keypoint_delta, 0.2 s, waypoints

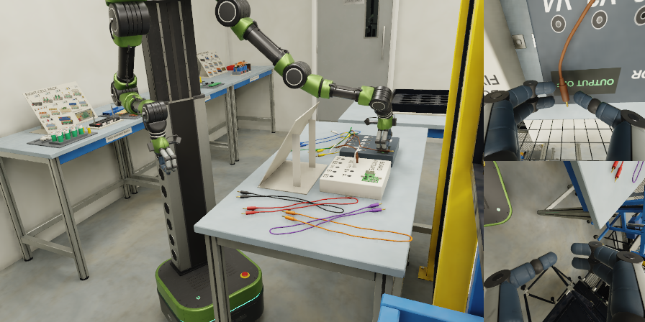R -307 543 1319, 30 84 -45, 46 -54 -70, 18, tips 0 -19 130, 12 17 131, -12 17 131. L 562 575 1516, 2 100 -6, 59 4 81, 24, tips 0 21 129, 12 -20 131, -12 -20 131. Base. Camera 1505, -3 36 93, 100 7 0

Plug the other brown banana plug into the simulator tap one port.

R500500500498502503502497497t500500500i500500500m500500500 L499514500501501501501501501t500500500i500500500m500500500 B500500500
